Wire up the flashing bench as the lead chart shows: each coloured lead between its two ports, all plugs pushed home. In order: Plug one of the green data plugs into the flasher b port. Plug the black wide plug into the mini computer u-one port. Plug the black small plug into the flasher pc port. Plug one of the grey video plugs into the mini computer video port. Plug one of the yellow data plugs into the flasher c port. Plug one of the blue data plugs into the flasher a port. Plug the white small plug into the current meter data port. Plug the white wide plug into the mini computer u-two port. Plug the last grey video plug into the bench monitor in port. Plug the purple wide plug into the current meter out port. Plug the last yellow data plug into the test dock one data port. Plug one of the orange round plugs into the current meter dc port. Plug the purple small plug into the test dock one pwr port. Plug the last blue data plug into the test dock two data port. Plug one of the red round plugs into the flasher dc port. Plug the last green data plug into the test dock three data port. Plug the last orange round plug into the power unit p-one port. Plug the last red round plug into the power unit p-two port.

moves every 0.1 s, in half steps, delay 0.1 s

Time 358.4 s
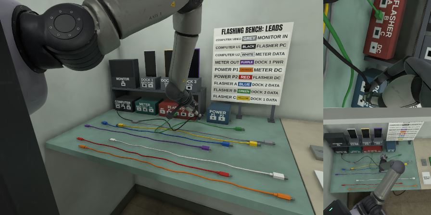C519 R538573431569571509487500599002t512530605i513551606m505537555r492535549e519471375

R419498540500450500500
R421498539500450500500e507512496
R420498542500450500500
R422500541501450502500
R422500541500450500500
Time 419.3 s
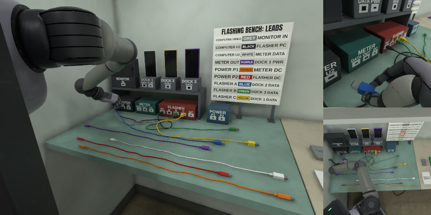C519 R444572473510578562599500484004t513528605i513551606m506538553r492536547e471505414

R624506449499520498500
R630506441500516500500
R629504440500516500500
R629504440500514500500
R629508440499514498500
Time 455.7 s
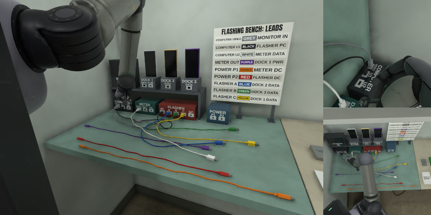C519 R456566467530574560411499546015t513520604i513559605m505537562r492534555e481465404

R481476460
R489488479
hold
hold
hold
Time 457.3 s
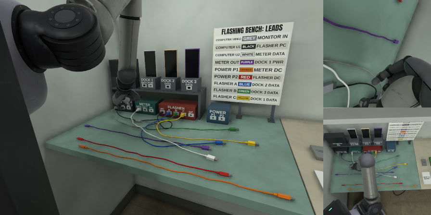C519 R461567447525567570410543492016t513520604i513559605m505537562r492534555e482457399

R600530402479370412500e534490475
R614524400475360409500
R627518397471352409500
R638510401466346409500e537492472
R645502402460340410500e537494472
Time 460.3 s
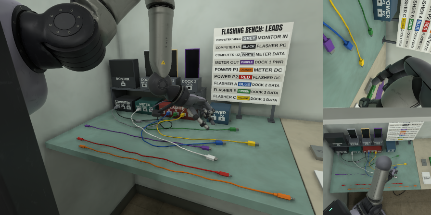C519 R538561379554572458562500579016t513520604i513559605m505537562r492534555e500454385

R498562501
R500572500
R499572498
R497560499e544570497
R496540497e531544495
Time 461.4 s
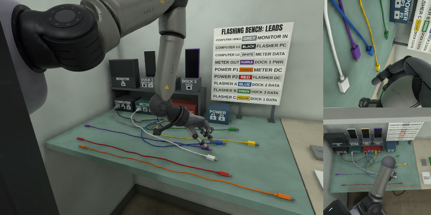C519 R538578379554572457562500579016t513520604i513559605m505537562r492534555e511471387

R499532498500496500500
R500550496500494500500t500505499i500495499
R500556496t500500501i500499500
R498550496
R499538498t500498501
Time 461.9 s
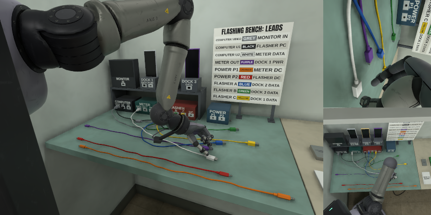C519 R538585379555572459560500580013t513522604i513557605m505537562r492534555e514479387

R499522498i500501500
hold
R497504499
hold
R498500501
Rt501500499
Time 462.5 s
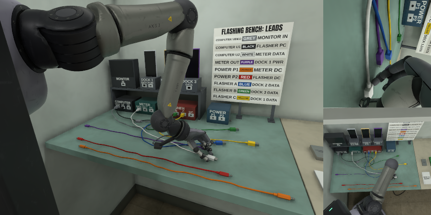C519 R538589378555573459559500580014t512521605i513558605m505537562r492534555e517484385

Rt501507499i500496500
Rt501506500
Ri500496500
Rt500503500i500495500
Rt500505500i500495500
Rt500505500i500495500
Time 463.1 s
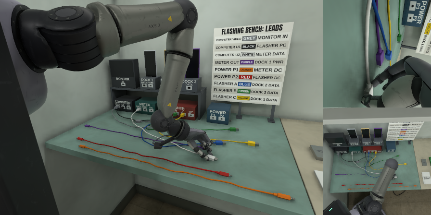C519 R538589379555573459559500580007t512526605i513554605m505537562r492534555e517484385

Rt500501500i500497500
Rt501506498i501492498
Rt502513495i503485495m500500497r500500498
Rt502519493i503481492
R499498498t502517493r500500497
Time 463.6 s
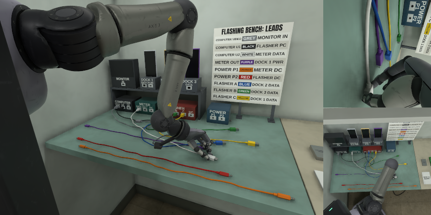C519 R538589379555573459559500580004t512528604i513552606m505537561r492534554e517484385

R499492498t502518493i504480492m500500497
R499486498t501513496i502486496r500500498
R497478499t501508498i501491498m500500497r500500498
R498476501t503510497i498489496m500500497r500500498e492476502
R498470501t503509498i500491497r500500498e488470504
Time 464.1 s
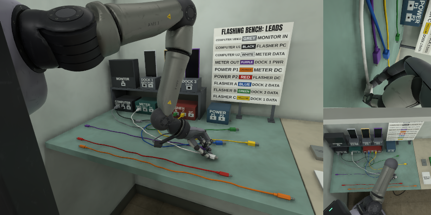C519 R538587378555573459559500580004t511528604i514552606m505537557r492534551e516482386

R497472499m500500498r500500498e491474500
R497476499m500500498r500501498
R498482501
hold
R500494500
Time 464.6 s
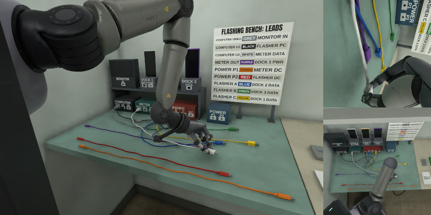C519 R538583378555573459559500580004t513527605i513551606m505537554r492534548e514477386

Rm500501499r500501499
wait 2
R482492516500490500500
R462484536500480500500
R438474559500468500500
R421468577500460500500
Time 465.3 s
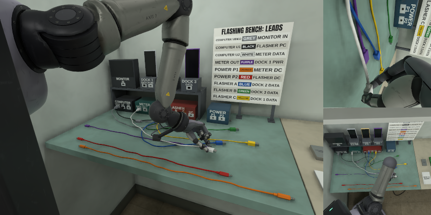C519 R536582380557573461556500583005t513527605i513551606m505538553r492535547e513476387

R411464589500454500500e462474527
R405464595500452500500
R403468596502450499500
R403472596502450499500
R403480596500450500500r499501500
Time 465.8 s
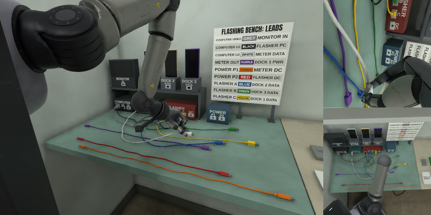C519 R520575398566573480529500596005t513527605i513551606m505538553r492535547e505471393

R404486597500450500500
R404492597500450500500e453492531
R406496597500448500500
R405498595500448500500t501511497i501490497
R406498597501448502500
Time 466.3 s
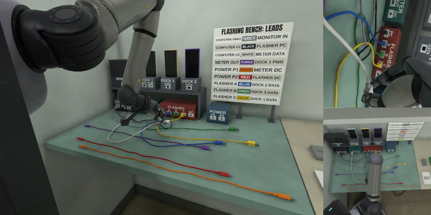C519 R500573418569572504495500600005t513527605i513551606m505538553r491536547e495469400

R406498597501450502500t502513496i502488496
R406498597501450502500t502514495i502486495e456496519
R406498597500450500500t502516494i503485494e461498516
R406498597500448500500t502518493i503483493
R406498597500448500500t502519493i503481493
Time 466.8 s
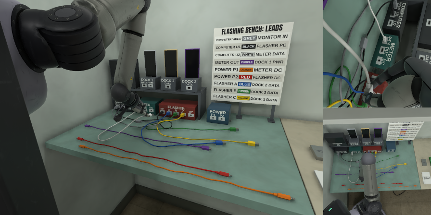C519 R482573438563572527460500592004t513528605i513551606m505538553r491536547e485468404

R406500597500448500500
R408500596500450500500
R409502597501450502500
R409502597501450502500
R411506596501450502500
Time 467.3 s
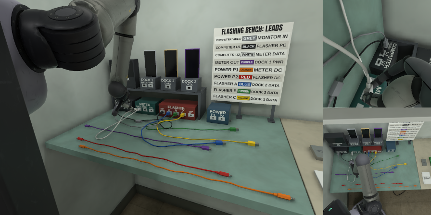C519 R462573459550572547431500572004t513528604i513551606m505538552r491536547e476469408

R416508598500450500500e493544517
R426512600500454500500e505558518
R452516590500466500500
R481518575500478500500
R500516547
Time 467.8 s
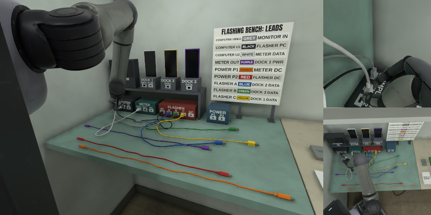C519 R446575479532572561412500547004t513528604i513551606m505538552r491536547e474478411

R503508523
hold
Rt501513496i502486495r500500499
Rt501508498i502491497
hold
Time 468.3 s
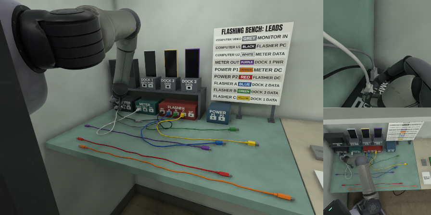C519 R445577485530573562409500543004t513528604i513551606m505538552r491536547e476483412

Rt501509497
Ri501491497
R501496497
hold
hold
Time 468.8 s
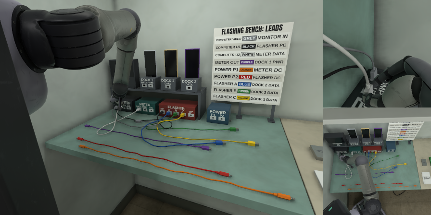C519 R445577485529573562410500543005t512527605i513551606m505538552r491536546e476483412

R498498496
hold
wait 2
R500518504500502504500
R504536512497502508500
R509540522
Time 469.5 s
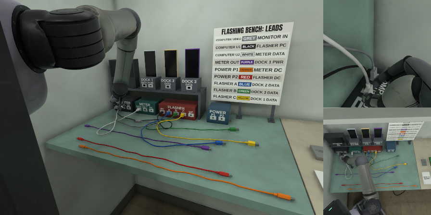C519 R446578485529573562410500543005t512527605i513551606m505538552r491536546e476483412

R513528529496502505500
R512512523
hold
hold
hold
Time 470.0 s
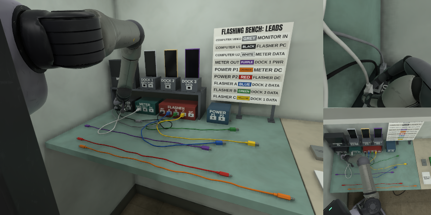C519 R448583489528575560410498544005t512527605i513551606m505538552r491536546e478491413

hold
R499498503502500499500
R501498506
R503496510
R505496509502500499500
R505498509
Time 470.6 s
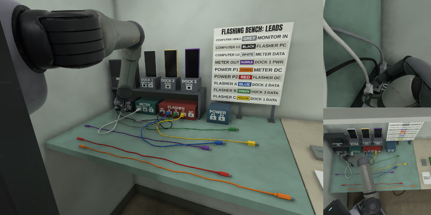C519 R448583491528575560410498544005t512527605i513551606m505538552r491536546e478492413

R505498509
R504498507
R504498507t501511497i501490497
Rt501512496i502488496
R503498505t501514495i502487495
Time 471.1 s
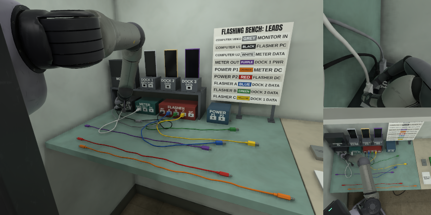C519 R449583492528574561410498544005t513528604i513551606m505538552r491536546e479493413

Rt501516495i503485495
Rt501517494i503483493
Rt501519493i503481492
hold
Rt502529487i505472486m500500501r500500501
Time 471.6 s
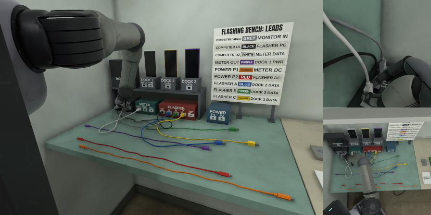C519 R449583492528574561410498544004t514528604i513551605m505538552r491536546e479494413

R505500506t505539476i509463475
R508500507t505540475i509462474
R509500509i509462473
R510498511t504538476i509461473
R511500512m500500499
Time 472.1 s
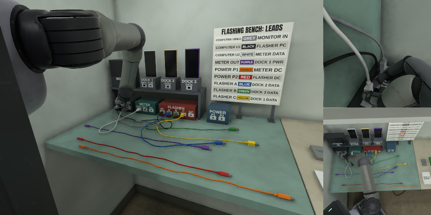C519 R449583493528574561410498544002t514530604i513552605m505538553r491536547e479494413

R513500511
R514500513
Rt503535478i509459472r500500499
hold
Rt502534479i509458471
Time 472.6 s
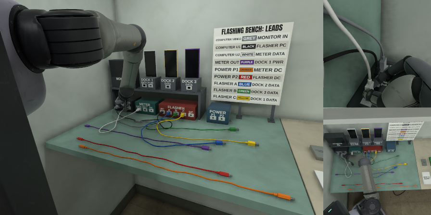C519 R450583493527575561410498543001t515532603i513554606m505538552r491536547e480495412

hold
hold
R509502504502496499500
R507502501502492499500
R506504499500488500500
R509502500500488500500
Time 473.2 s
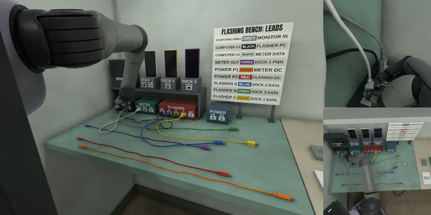C519 R450583493526574562409498541001t515533603i513554606m505538552r491536546e481496412

R510502502500490500500
hold
Rt502533480i509457470
hold
hold
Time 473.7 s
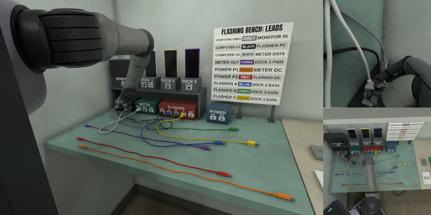C519 R450584493522575563406498535001t514533603i513554606m505538552r491536546e486499410

hold
R508500507
R511500508
R515500510
R515500512
R516500514
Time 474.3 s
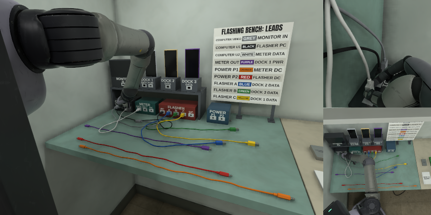C519 R451584493522575563406498535001t514533603i513554605m505538552r491536546e487500410

R517502516t501532481
hold
hold
hold
hold
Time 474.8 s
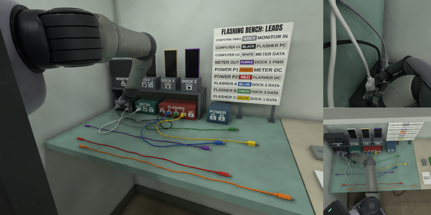C519 R452584494522575563406498535000t510534603i514555605m505538552r491536546e488502409

hold
hold
R506500503t505526487i507461478
R504498503t505521490i506465482
R502498499t504518492i505468485
R501498497t502514495i503476491
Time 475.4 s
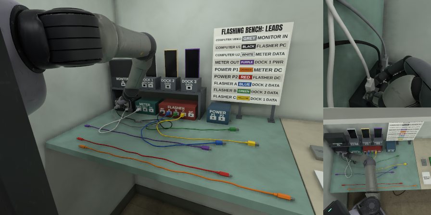C519 R452584494522574563406497535001t510532603i514554605m505538552r491536546e488501409

Rt501506498i501493498
Rt500501499i500502500
Rt500500499i499504500
Rt500498500i499504500
Rt500497500i500503500
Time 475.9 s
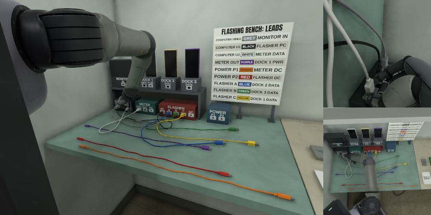C519 R452584494522574563407498536004t510530603i514557606m505538552r491536546e487500410

Rt501492501i499504500m500499504r500499504
Rt502492501i499503499m500498506r501497505
Ri499501499m500499507r501498506
Ri499498500m500500506r500499505
Rt501498500i500497500m500500504r500500504
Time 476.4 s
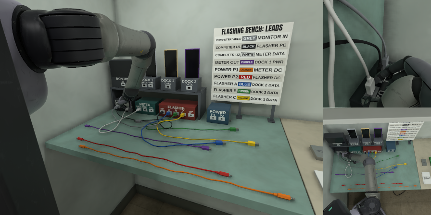C519 R452584494523574563407498536014t512523604i513561605m505536558r492534551e487500410

Rm500500503
Ri500498500
Rr500500501
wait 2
R495498494
R493498490
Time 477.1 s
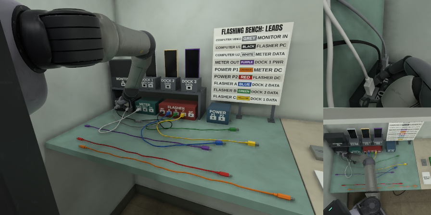C519 R452584494522574563407498536014t513521604i513558606m506536562r492534555e487500410

R488498486
R490498485
hold
hold
R498498496
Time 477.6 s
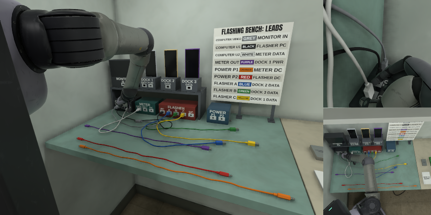C519 R450584492522574563407498536014t513521604i513558606m506536562r492534555e486498410

hold
hold
Rt500503500i500495500
Rt500504500i500494500
Ri500494500
Rt500504500i501494500
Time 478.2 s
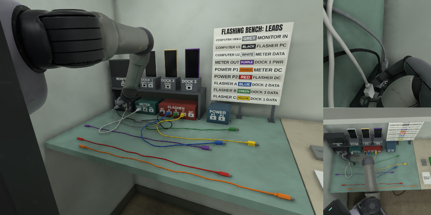C519 R450584492522574563407498536009t513523604i513554606m506536562r492534555e486497410

Rt500503500i501494500
Rt500503500i500499499
Rt500503499i500494498
Rt501510497i502488495m500500498r500500498
Rt501516494i503481493m500500497
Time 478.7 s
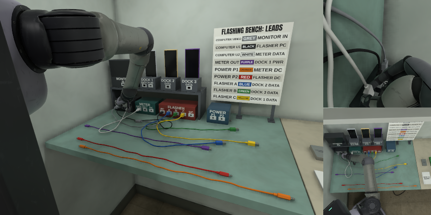C519 R450584492522574563407498536006t513525604i513551606m506536562r492534555e486497410

Rt502517494i504481492r500500497
Rt502517494m500500497
Rm500500497r500500498
Rt502517494r500500498
Rt503518494i492484493m500500497r500500498
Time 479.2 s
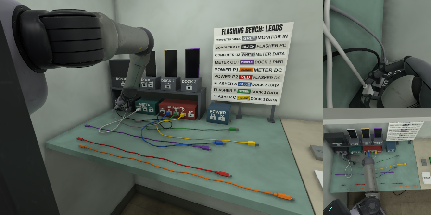C519 R450584492522574563407498536003t513526604i525546605m506537558r492534552e486497410

hold
Rt505518493i494483492m500500497r500500498
Rt508518493i502484493r500500498
hold
R499498498t506519493i500481492m500501499r500501498
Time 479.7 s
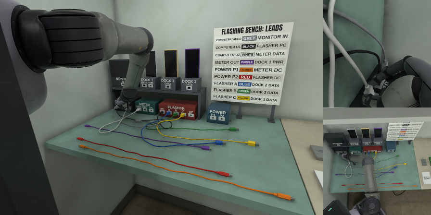C519 R450584492522575563407498536004t513527604i517549606m506537554r492534549e486497410

R496498493i501479491m500501499
R494498488t506519493
R494498485r500501499
R495498482i504480492
R494498480
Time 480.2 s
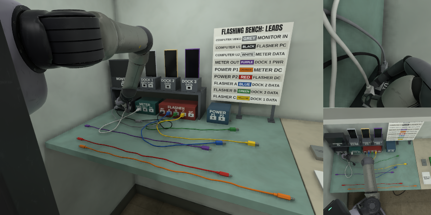C519 R449584491522575563407498536004t513527604i513550606m506538553r492535547e485496411

R493496486
hold
Rt499519493i504480491r500501500
hold
Rt497518493
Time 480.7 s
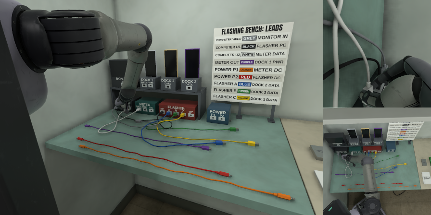C519 R449584489522574563407498536004t519527604i513549606m506538553r492536547e485494411

hold
R494498497502502499500
R489498497505514497500
R485498497509528495500
R481496499514540493500
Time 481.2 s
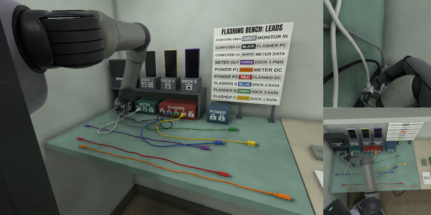C519 R448584488525574563408498539004t517527604i513549606m506538553r492537547e483494411

R486496498513542491500
R492496502511532492500t498519493
R500496504
R503496505
R503498505
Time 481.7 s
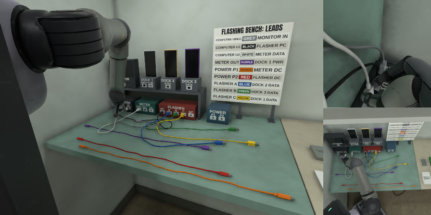C519 R447584489541568561418498557004t514527604i513549606m506538553r492537547e467489414

hold
R498498501
hold
hold
R503498505490500498500
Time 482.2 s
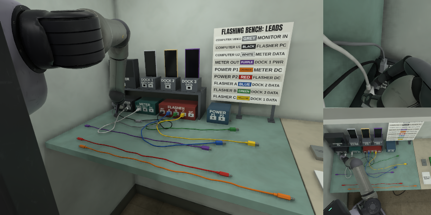C519 R447584490541568561418498558004t513527604i513549606m506538553r492537547e466490415

R505498513481502499500
R506496515481502499500
R505496513
R505496509
R506496511
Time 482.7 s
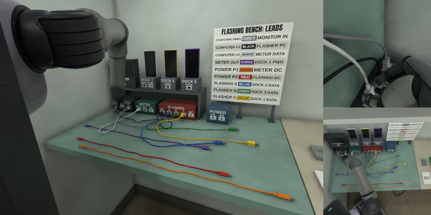C519 R448584491542573554419504558004t513527604i513549606m506538553r492537547e465489415

R506498512
R507498514
hold
hold
hold
